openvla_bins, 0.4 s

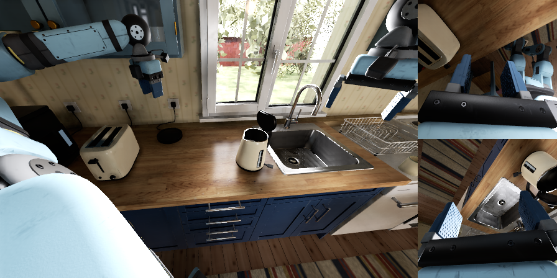R 354 -77 332, 0 81 59, -77 -38 51, 94. L -206 -174 509, 1 77 64, 81 37 -46, 50. Camera 591, 0 -81 -59

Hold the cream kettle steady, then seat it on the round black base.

128 128 128 128 128 128 255 151 200 135 157 110 107 135
